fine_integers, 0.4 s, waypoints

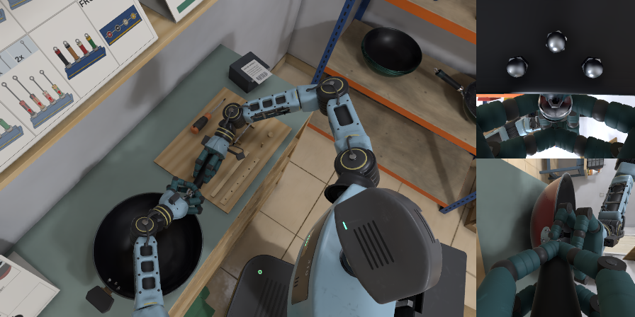R 460 -170 123, 11 95 -29, 8 29 95, 0, tips 20 -2 128, 19 5 129, -19 2 128, -19 -3 128. L 465 -136 114, -24 -90 -37, 97 -26 0, 20, tips 19 18 108, 19 -18 108, -19 -5 106, -19 5 106. Base. Camera 275 225 1090, 9 -46 -88, -93 -36 9
45981,-17049,12345,2057,24860,18430,0,2038,-190,12762,1857,547,12872,-1857,195,12752,-1857,-334,12802,46529,-13618,11400,17131,13116,-11588,1998,1857,1780,10759,1857,-1838,10797,-1857,-474,10640,-1857,459,10613,0,0,0

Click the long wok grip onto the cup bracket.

46212,-16714,12211,2064,24875,18414,0,1805,1946,11308,1857,-2953,9975,-1857,-2853,10101,-1857,2957,10105,46499,-13580,11442,17140,13118,-11580,508,1857,432,9899,1857,263,8948,-1857,1145,8969,-1857,-1132,9119,0,1,2
